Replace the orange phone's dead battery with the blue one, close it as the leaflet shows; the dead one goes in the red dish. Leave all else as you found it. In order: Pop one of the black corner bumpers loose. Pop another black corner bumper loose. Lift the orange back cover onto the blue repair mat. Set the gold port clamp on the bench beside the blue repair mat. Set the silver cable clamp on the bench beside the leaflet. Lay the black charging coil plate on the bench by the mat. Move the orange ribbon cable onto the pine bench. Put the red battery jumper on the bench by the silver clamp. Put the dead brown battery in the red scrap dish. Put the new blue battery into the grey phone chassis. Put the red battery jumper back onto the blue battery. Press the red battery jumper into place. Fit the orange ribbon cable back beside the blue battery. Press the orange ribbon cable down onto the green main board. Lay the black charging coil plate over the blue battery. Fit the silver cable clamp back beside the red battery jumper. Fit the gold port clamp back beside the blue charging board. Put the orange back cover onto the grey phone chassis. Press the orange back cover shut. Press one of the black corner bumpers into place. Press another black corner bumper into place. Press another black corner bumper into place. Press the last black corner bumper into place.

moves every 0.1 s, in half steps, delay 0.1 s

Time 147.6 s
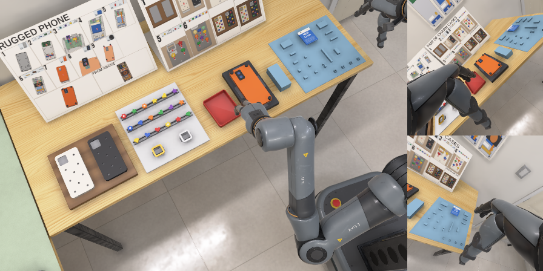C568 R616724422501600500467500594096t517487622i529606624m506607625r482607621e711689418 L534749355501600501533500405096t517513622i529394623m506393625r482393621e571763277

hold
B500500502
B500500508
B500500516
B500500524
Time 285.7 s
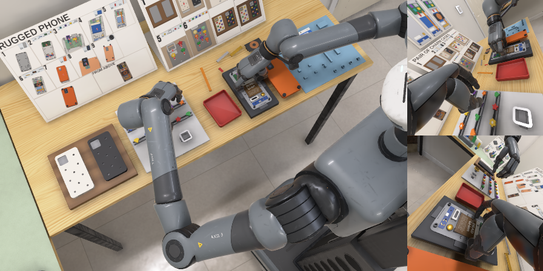C568 R533779408501600500407501464033t517513610i527580612m506544574r487540566e643714422 L473759380513598515463519409021t517472623i525434625m506435625r486434621e487734271

R500512500
R500508500500500500500
hold
hold
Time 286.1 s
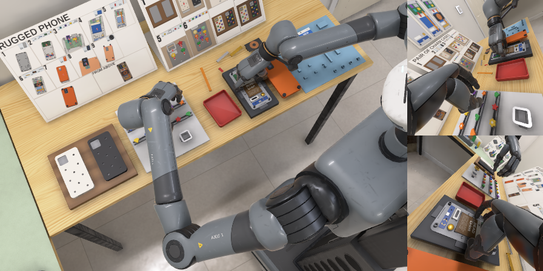C568 R533780408501600500407501464032t517513610i527579611m506544574r487540566e642715422 L474759380513598515463519409021t517472623i525434625m506435625r486434621e487734271

Rt500505498i499495498
hold
Rt500504498
Rt500500499i500500499
Rt501503499i500497499m500500499r500500499
Rm500500498r500500498
Rt501504499i500495499m500500497
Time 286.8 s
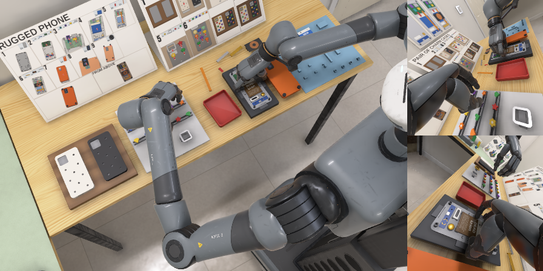C568 R533781408501600500407501464027t517516608i527577609m506544574r487540566e642715422 L473759380513598515463519409021t517472623i525434625m506435625r486434621e487734271

Rr500501498
Rt500504500
Rm500500499
Rr500500499
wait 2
R500500500
R500498500
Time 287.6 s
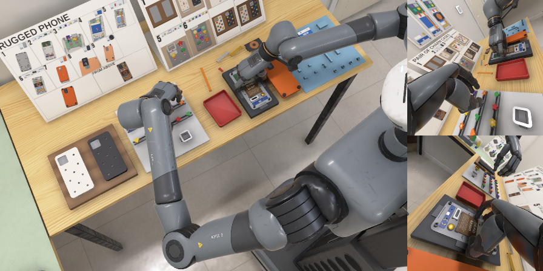C568 R533780408501600500407501464027t517517608i527576609m506544571r487541563e642715422 L473759380513598515463519409021t517472623i525434625m506435625r486434621e487734271

R500496500
R501494502
R501490502t501505499i500494499m500500499r500500499
R500486500t501506499
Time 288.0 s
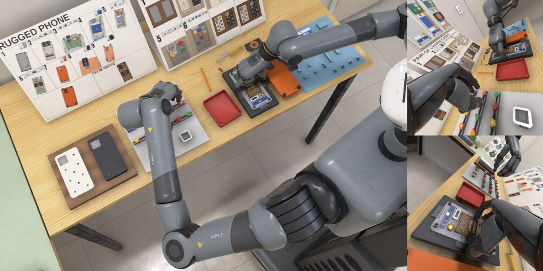C568 R533780408501600500407501464026t517517608i527576609m506544571r487541563e642715422 L473759380513598515463519409021t517472623i525434625m506435625r486434621e487734271

R500478500i500493498m500500498r500500499
R500470500t501507498i500492498r500500499
R500464500t501508498r500500499
R500466500t501509498i500491497m500500499r500501498
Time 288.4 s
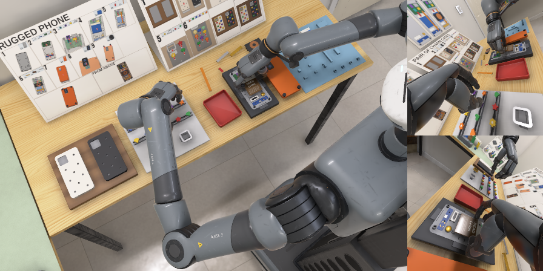C568 R533774408501600500407501464026t517517608i527576609m506544569r487541562e643712423 L473759380513598515463519409021t517472623i525434625m506435625r486434621e487734271

R502480499
Rt501510498i499490497m500500498
hold
Rt501511497i499488496m500501498r500500499
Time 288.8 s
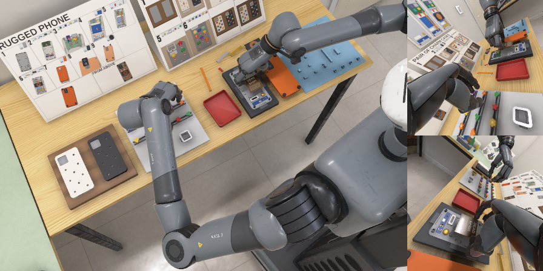C568 R533771408501600500407501464026t517517608i527576609m506544567r487542560e643711423 L473759380513598515463519409021t517472623i525434625m506435625r486434621e487734271

R496500498500502500500t502512497
R485500488500514500500
R473500477500528500500t502514496i499486495m500500499r500500499
R467500471500532500500
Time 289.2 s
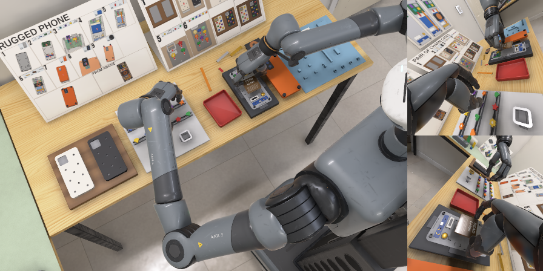C568 R531771407501600500404501471027t517517608i527576609m506545566r487542559e642712423 L474759380513598515463519409021t517472623i525434625m506435625r486434621e487734271

R465500473500534500500t502515496i499485494m500500498r500501498
R465498473501534502500
R468498473501534502500
R468500473501534502500
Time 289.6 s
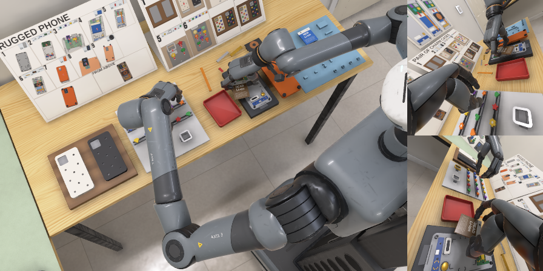C568 R522770400501600499400501500027t516517608i527576609m506545564r486543557e635721420 L473759380513598515463519409021t517472623i525434625m506435625r486434621e487734271

R467500471501534502500
R467500471500532500500
R467500471500532500500
R467498471501534502500
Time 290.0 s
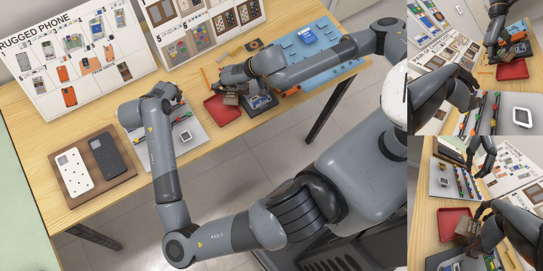C568 R515771394500600499403501525027t516517608i527576609m506545564r486543557e625729416 L473759380513598515463519409021t517472623i525434625m506435625r486434621e487734271

R468498473503532501500e449518481
R481498482502518499500
R494498494500506500500
hold
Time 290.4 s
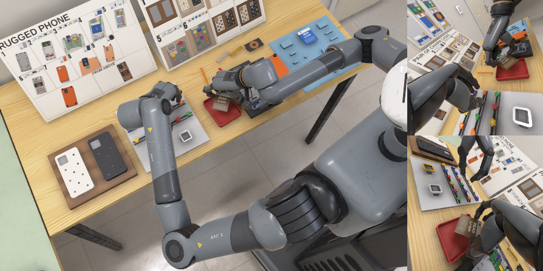C568 R510770390501600500408501540027t516517608i527576609m506545564r486543557e618731414 L473759380513598515463519409021t517472623i525434625m506435625r486434621e487734271

hold
R499514498514498496500
R498528497528498489500
R499532496530500487500
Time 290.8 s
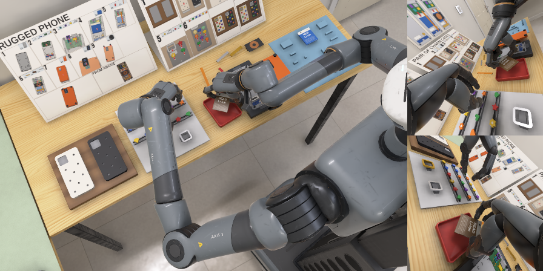C568 R511773390504599510408500539027t516517608i527576609m506545564r486543557e615731413 L474759380513598515463519409021t517472623i525434625m506435625r486434621e487734271

R499530496524500489500
R501530497514500493500
R500528500508500497500
R500524500
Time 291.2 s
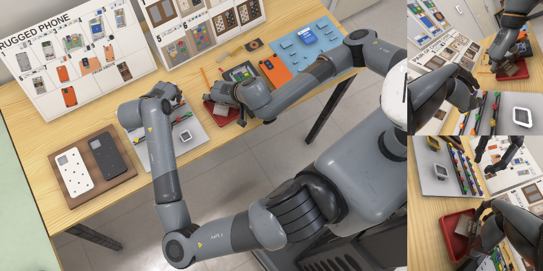C568 R511780390510597522408500539027t516517608i527576609m506545564r486543557e611732411 L473759380513598515463519409021t517472623i525434625m506435625r486434621e487734271

R500518500
hold
hold
hold
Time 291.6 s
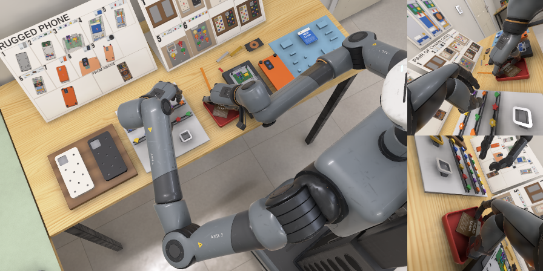C568 R511782390510597522408500539027t516517608i527576609m506545564r486543557e611733410 L473759380513598515463519409021t517472623i525434625m506435625r486434621e487734271

Rt501508499i499492498
Rt499500500i500499500
Rt500499500i500501500
Rt500498500i500502500
Rt500497500i500503501
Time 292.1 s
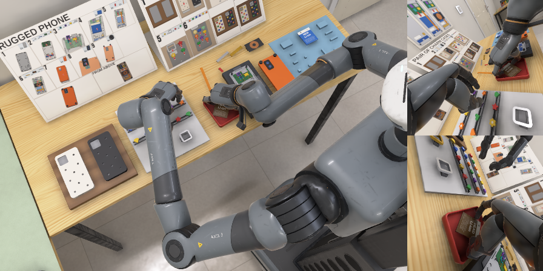C568 R511782390510597522408500539028t516516608i527576609m506545564r486543557e611733410 L473759380513598515463519409021t517472623i525434625m506435625r486434621e487734271

R500500500t501497501m500499504r500499504
Rm500500506r500499505
Rm500500506r500499505
Rm500500506r500499505
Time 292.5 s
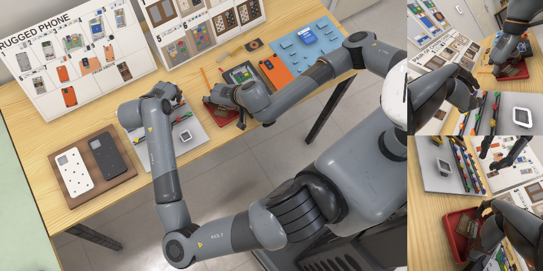C568 R511782390510597522408500539031t517514609i527579610m506544569r487542562e611733410 L473759380513598515463519409021t517472623i525434625m506435625r486434621e487734271

Rm500500505r500499504
Rm500500504r500499503
Rr500499502
hold
Rr500500501
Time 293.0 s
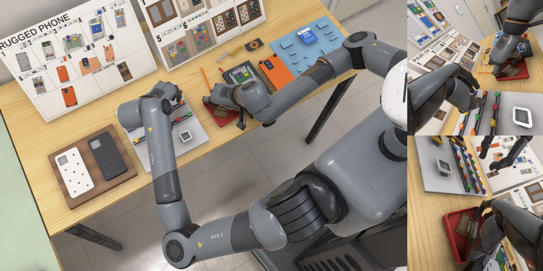C568 R511782390510597522408500539031t517514609i527579610m506544575r487540567e611733410 L473759380513598515463519409021t517472623i525434625m506435625r486434621e487734271

hold
R501492502497500502500t500497503i500504504
R501478502492500503500
R503468501491500504500t500498503
R502464499491500504500i500500501e508486512
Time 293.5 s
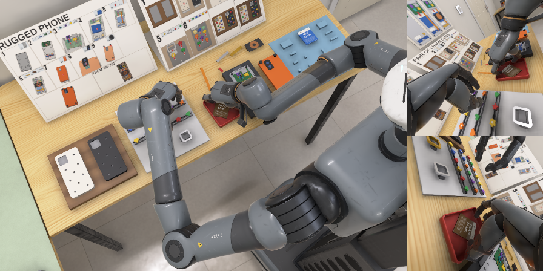C568 R511779390508598519408500539036t517511612i527582614m506544575r487540567e612733411 L473759380513598515463519409021t517472623i525434625m506435625r486434621e487734271

R504466502491498504500
R505468508491498504500
R523478521492494503500
R546486544494486502500
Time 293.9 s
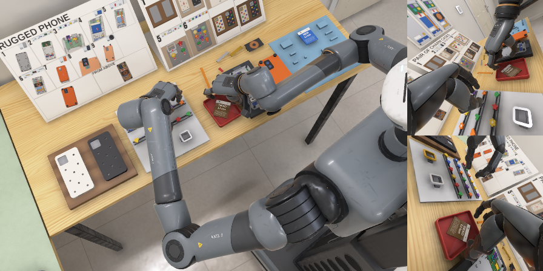C568 R513772392505599512407500537036t517511613i527582615m506544575r487540567e617730414 L473759380513598515463519409021t517472623i525434625m506435625r486434621e487734271

R564494561496482501500
R572498565496480501500
R573500567496478501500e602452521
R574500569496478501500e596442516
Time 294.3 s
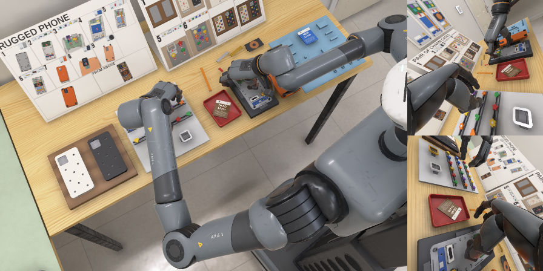C568 R528771406502600509402500522036t517511613i527582615m506544575r487540567e639722419 L474759381513598515463519409021t517472623i525434625m506435625r486434621e487734271

R574500569497480499500e591440507
R573500567497480499500e582436501
R573500567496478501500
R574500569496478501500
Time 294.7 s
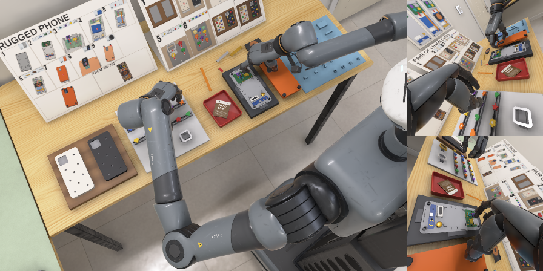C568 R544771421500600507400500506036t517511613i527582615m506544575r487540567e657708420 L474759380513598515463519409021t517472623i525434625m506435625r486434621e487734271

R572500570497478499500
R572500570496478498500
R574500569494480499500
R574500569494480499500
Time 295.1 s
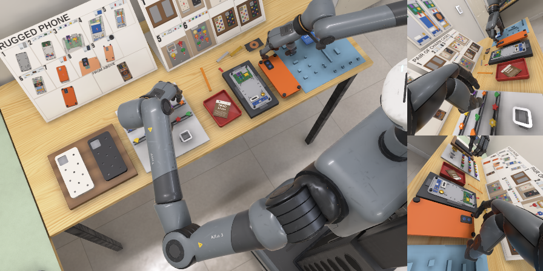C568 R558771434500600504400500491036t517511613i527582615m506544575r487540567e665697418 L473759380513598515463519409021t517472623i525434625m506435625r486434621e487734271

R573500567496478498500
R572500565496476498500
R572500565496476498500
R572500565496478498500
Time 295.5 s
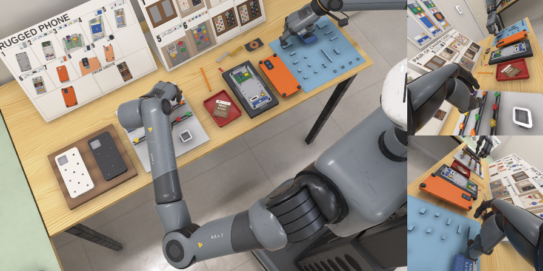C568 R576771451499600502404500473036t517511613i527582615m506544575r487540567e670691415 L473759380513598515463519409021t517472623i525434625m506435625r486434621e487734271

R563506556496480498500
R546514541497484499500
R525524524497492499500
R511530510499498498500
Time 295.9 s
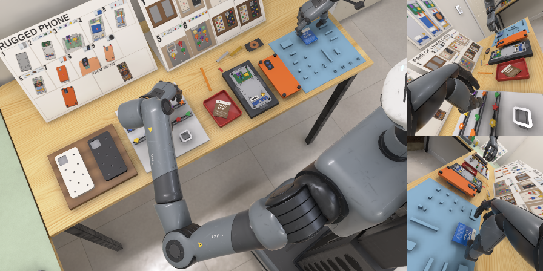C568 R587774460499600499407499463036t517511613i527582615m506544575r487540567e669695416 L474759380513598515463519409021t517472623i525434625m506435625r486434621e487734271

R501526502
R500512500
hold
hold
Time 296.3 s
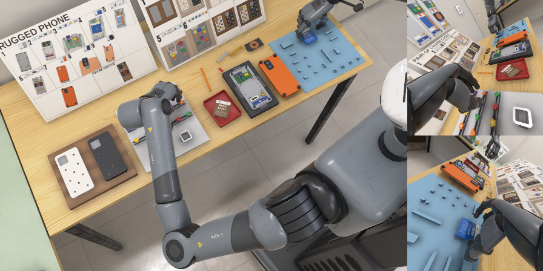C568 R587777460500600499407500463036t517511613i527582615m506544575r487540567e668697416 L473759380513598515463519409021t517472623i525434625m506435625r486434621e487734271

R502508499
R502516499
R502518499500502500500e495500503
R500516500
R500514500502502499500
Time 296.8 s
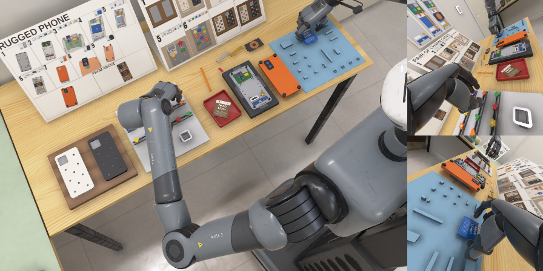C568 R587780460500600499407500463036t517511613i527582615m506544575r487540567e667697417 L473759380513598515463519409021t517472623i525434625m506435625r486434621e487734271

R502516499
hold
R500502500
hold
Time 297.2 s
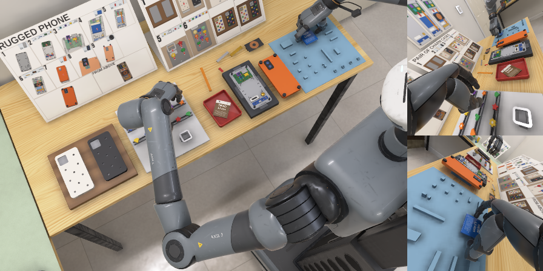C568 R587783460500600500407500464036t517511613i527582615m506544575r487540567e667698417 L473759380513598515463519409021t517472623i525434625m506435625r486434621e487734271

hold
Rt501505495i500495495
hold
Rt500504496i500496496
Rt500503498i500500499
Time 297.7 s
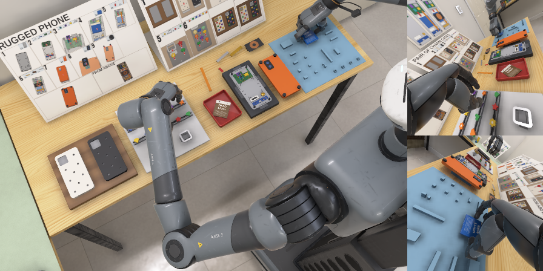C568 R587783460500600500407500464028t517517608i527578610m506544575r487540567e667698417 L473759380513598515463519409021t517472623i525434625m506435625r486434621e487734271

Rt500502499i500501500
Rt500504499i500497499m500500499r500500499
Rt500504499m500500497r500500497
hold
Rt501505500i500497499m500500497r500500497
Rm500500498r500501498
Ri500496499m500500498r500501498
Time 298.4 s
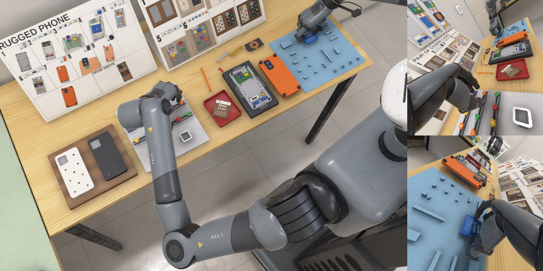C568 R587783460500600500407500464026t517518608i527577609m506544571r487540563e667698417 L473759380513598515463519409021t517472623i525434625m506435625r486434621e487734271

Rt500506499i499495499m500500498r500501498
hold
R500498500t500507498i499494498m500500497r500500498
R500494500
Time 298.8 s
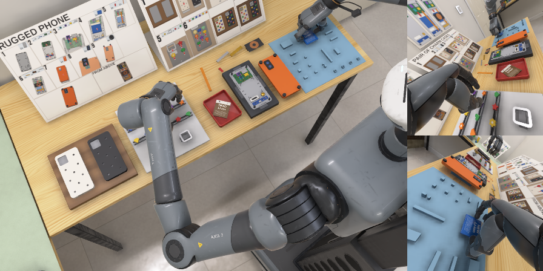C568 R587783460500600500407500464026t517518608i527577609m506544569r487541561e667698417 L473759380513598515463519409021t517472623i525434625m506435625r486434621e487734271

R500484500t501508498i499492498m500500497r500501498
R500472500
R499466498t501509498i499491498m500500498r500501498
R498466497
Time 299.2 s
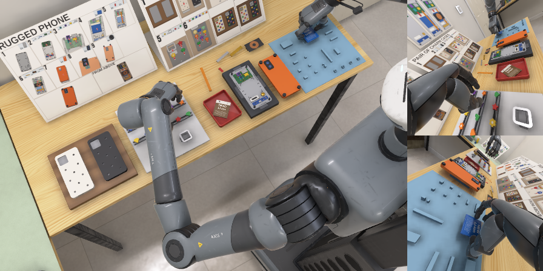C568 R587778460500600500407500464026t517518608i527577609m506544565r487542559e668695416 L473759380513598515463519409021t517472623i525434625m506435625r486434621e487734271

R485472484
R463482462
R444492441t502510498i499490497m500501499r500500499
R433498431
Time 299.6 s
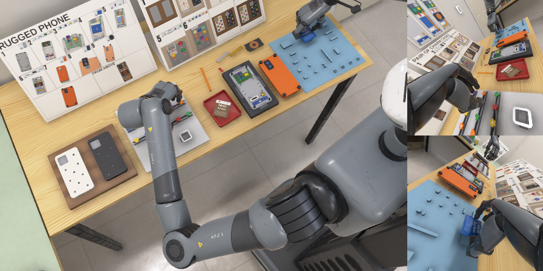C568 R580773453501600500407501464026t517518608i527577609m506544565r486543558e668694416 L474759380513598515463519409021t517472623i525434625m506435625r486434621e487734271

R428500427
R430500426e479506511
R430500426e477504513
R430498426
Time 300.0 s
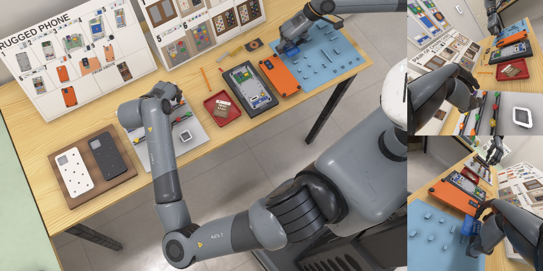C568 R564773437501600500407501464027t517518608i527577609m506545564r486543557e664695419 L473759380513598515463519409021t517472623i525434625m506435625r486434621e487734271

R430498426
R428498427
R430500426
R430500426
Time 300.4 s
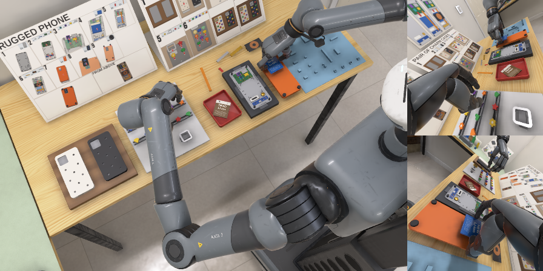C568 R549773421501600500407501464027t517518608i527577609m506545564r486543557e655701422 L473759380513598515463519409021t517472623i525434625m506435625r486434621e487734271

R433500431
R438504435
R453512450e460524505
R477522472
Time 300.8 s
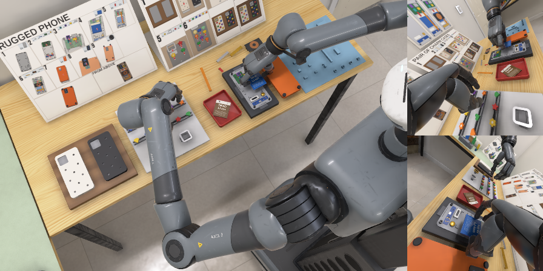C568 R536774408501600500407501464027t517518608i527577609m506545564r486543557e647707423 L473759380513598515463519409021t517472623i525434625m506435625r486434621e487734271

R492520491
R500512500
hold
hold
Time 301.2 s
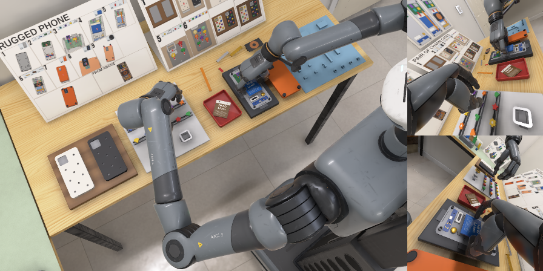C568 R535777406501600500407501464027t517518608i527577609m506545564r486543557e643709423 L474759380513598515463519409021t517472623i525434625m506435625r486434621e487734271

hold
R502504499497500502500
R502508499492502503500
R501510502
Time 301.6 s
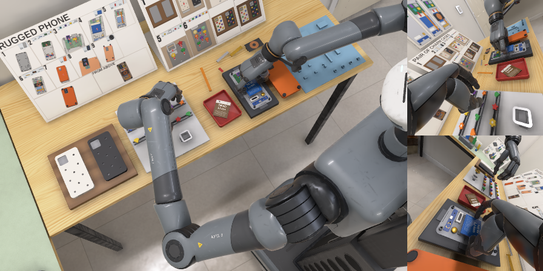C568 R535778406500600498407499464027t517518608i527577609m506545564r486543557e644710423 L473759380513598515463519409021t517472623i525434625m506435625r486434621e487734271

R500508500498500501500
hold
R499502498
R501502497
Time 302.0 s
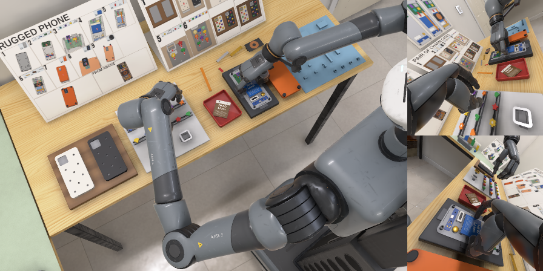C568 R535779406499600497407498464027t517518608i527577609m506545564r486543557e644711423 L473759380513598515463519409021t517472623i525434625m506435625r486434621e487734271

R502502499
hold
hold
R498500501
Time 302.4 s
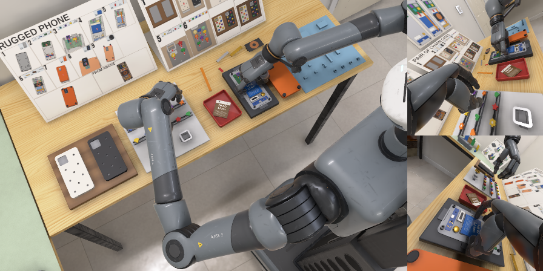C568 R535780406499600497407498464027t517518608i527577609m506545564r486543557e644711423 L473759380513598515463519409021t517472623i525434625m506435625r486434621e487734271

hold
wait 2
Rt501505499i500495499
Rt499500500i500499500
Rt500499500i500501500
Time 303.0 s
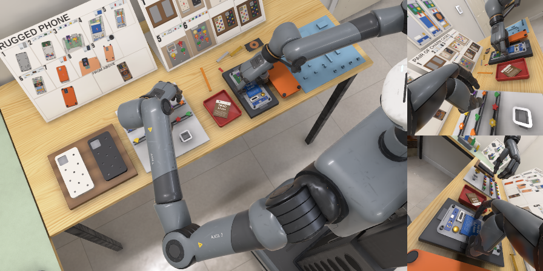C568 R535780406499600497407498464027t517518608i527577610m506545564r486543557e644711423 L473759380513598515463519409021t517472623i525434625m506435625r486434621e487734271

Rt500498500i500502501
Rt500497501i500503503
Rt500495502i500502502m500499504r500499503
Rt500496502m500499505r500499504
